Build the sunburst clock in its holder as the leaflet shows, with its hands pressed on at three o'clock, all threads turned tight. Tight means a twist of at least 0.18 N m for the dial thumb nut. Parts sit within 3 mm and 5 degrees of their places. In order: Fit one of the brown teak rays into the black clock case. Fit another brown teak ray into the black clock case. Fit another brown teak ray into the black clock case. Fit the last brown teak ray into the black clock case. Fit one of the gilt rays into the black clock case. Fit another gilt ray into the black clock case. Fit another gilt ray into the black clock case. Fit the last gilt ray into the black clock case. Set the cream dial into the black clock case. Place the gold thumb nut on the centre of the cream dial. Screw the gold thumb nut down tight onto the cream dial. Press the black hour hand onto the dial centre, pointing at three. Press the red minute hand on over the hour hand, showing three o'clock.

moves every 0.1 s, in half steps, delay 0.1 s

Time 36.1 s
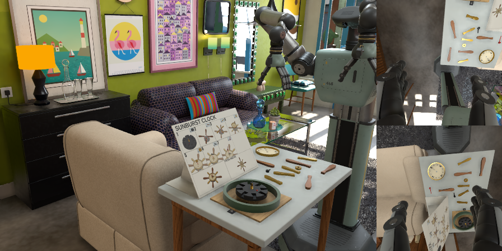C517 R604565650500600499571500429126t500425645i523574647m500574647r477574647e606486731 L672549580500600500430501571126t500576645i523426647m500426647r477426647e750476592

R502458506e499454462 L500460506e480464492
R502460504e499456460 L500462506e480464490
R500462504e499456460 L500462506e480466488
R500462504e499456460 L500462506e478466490
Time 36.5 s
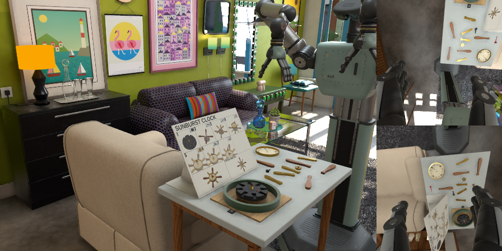C517 R604556650500600499571500429126t500425645i523574647m500574647r477574647e606477731 L672540580500600499430501571126t500576645i523426647m500426647r477426647e750467592

R500462504e499456460 L500460506e478464490
R500466506e497456460 L500464506e480466488
R500474506e493460460 L500474506e480470482
R502486506e495474460 L500488506e480484482
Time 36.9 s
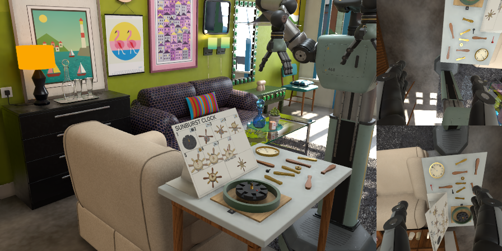C517 R604548650500600499571500429126t500425645i523574647m500574647r477574647e606468731 L672531580500600499430501571126t500576645i523426647m500426647r477426647e750458592

hold
R500500504
hold
hold
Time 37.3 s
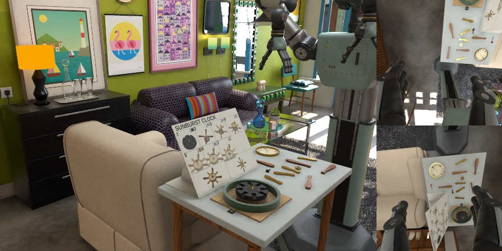C517 R604547650500600499571500429126t500425645i523574647m500574647r477574647e605465731 L672531580500600500430501571126t500576645i523426647m500426647r477426647e750456591

hold
B499502499
L500500506 B498509494
B496518488
B493529480
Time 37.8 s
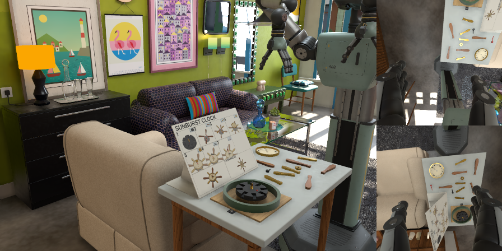C517 R605547650500600499570499429126t500425645i523574647m500574647r477574647e607465731 L672531580500600499430501572126t500576645i523426647m500426647r477426647e751456590

B491538475
B489546470
B486553464
B484557460
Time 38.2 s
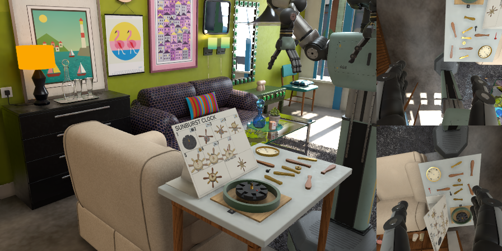C517 R616547649500600499565500424126t500425645i523574647m500574647r477574647e622465729 L679530574500600500435500576126t500576645i523426647m500426647r477426647e755455579

B483562457
B485565457
B487566457
B488566457
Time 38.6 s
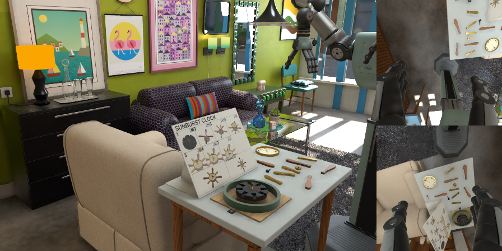C517 R634546649500600499556500417126t500425645i523574647m500574647r477574647e650467728 L687530568500600500444500583126t500576645i523426647m500426647r477426647e760455563

B487564458
B487562459
B487557463
B488552466
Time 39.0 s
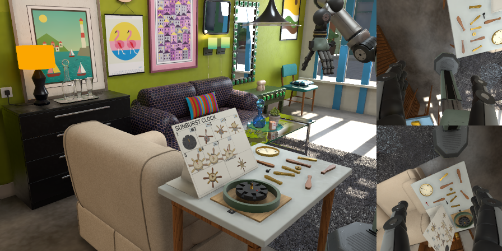C517 R651547644500600499545499411126t500425645i523574647m500574647r477574647e679467718 L694531557500600500456500590126t500576645i523426647m500426647r477426647e766455542

B490544470
B492537475
B495529480
B496519487
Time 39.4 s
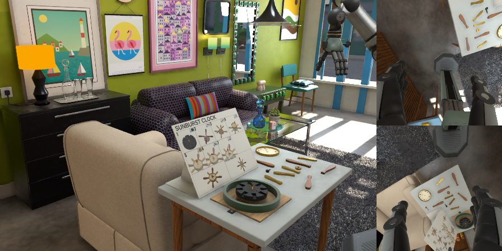C517 R665548638500600500535500406126t500425645i523574647m500574647r477574647e698466707 L698531547501600500466500594126t500576645i523426647m500426647r477426647e769456525

B497510493
B498504497
B501504497
R492504502 B506509493
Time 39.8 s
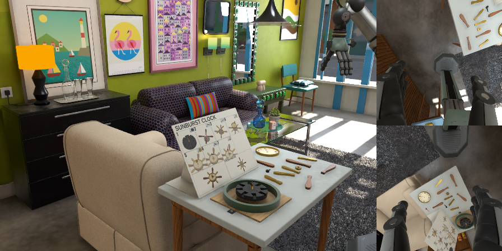C517 R671547637499600499532500405126t500425645i523574647m500574647r477574647e704465705 L701530545499600500468500595126t500576645i523426647m500426647r477426647e773456519

B510514488
B513519484
B516524481
B519528477
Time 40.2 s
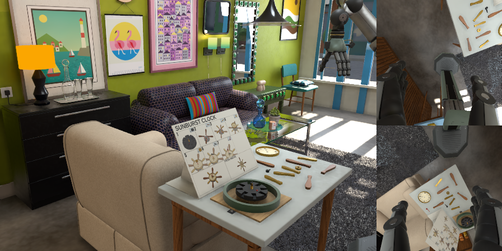C517 R667548635500600499529499404126t500425645i523574647m500574647r477574647e705465701 L694531542500600499471501596126t500576645i523426647m500426647r477426647e767456513

B521531474
B523535471
B527539467
B530543463
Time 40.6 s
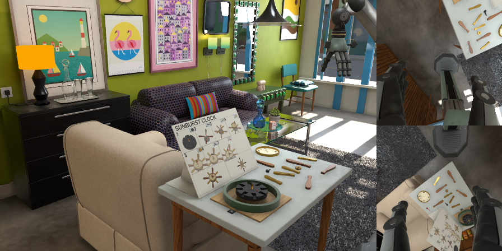C517 R665547629500600499522499402126t500425645i523574647m500574647r477574647e707465692 L685531533500600499479500598126t500576645i523426647m500426647r477426647e754456500

B533545461
B534547459
B535550457
B537553455
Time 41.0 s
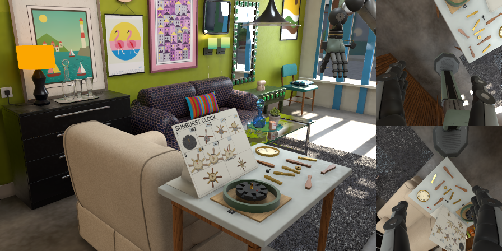C517 R659547620500600499510499400126t500425645i523574647m500574647r477574647e708465678 L667531523500600500491500600126t500576645i523426647m500426647r477426647e732456482

B539555453
B540557451
B541558450
B543559449
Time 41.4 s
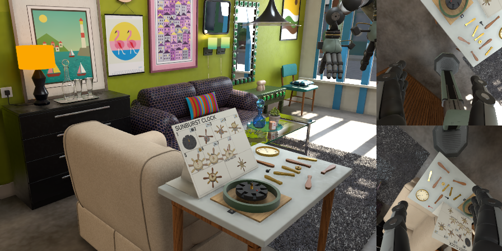C517 R651547611499600499496499400126t500425645i523574647m500574647r477574647e708465662 L645531514500600499505501600126t500576645i523426647m500426647r477426647e703456464

B543559449
B544561448
B543560448
B543559448
